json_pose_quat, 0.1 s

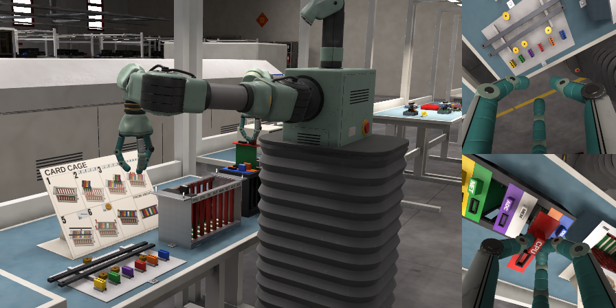R 474 -302 293, -1 0 -100, 2 100 0, 7, tips 0 -15 145, 4 8 142, -5 8 142. L 409 409 315, 0 0 -100, 0 -100 0, 34, tips 0 25 147, 21 -12 147, -22 -12 147. Base. Camera -562 1376 627, 55 -81 -20, -83 -56 2
{"right": {"position": [0.474, -0.302, 0.293], "rotation": [0.003, -0.008, -1.000, -0.001], "gripper": 0.007, "thumb": [0.000, -0.015, 0.145], "index": [0.004, 0.008, 0.142], "middle": [-0.005, 0.008, 0.142]}, "left": {"position": [0.409, 0.409, 0.315], "rotation": [0.000, -1.000, -0.002, 0.000], "gripper": 0.034, "thumb": [0.000, 0.025, 0.147], "index": [0.021, -0.012, 0.147], "middle": [-0.022, -0.012, 0.147]}, "base": [0.000, 0.000, 0.000]}

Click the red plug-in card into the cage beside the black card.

{"right": {"position": [0.474, -0.301, 0.356], "rotation": [0.005, -0.007, -1.000, 0.000], "gripper": 0.045, "thumb": [0.000, 0.023, 0.113], "index": [-0.030, -0.017, 0.098], "middle": [0.030, -0.017, 0.098]}, "left": {"rotation": [-0.001, -1.000, -0.002, 0.000]}}
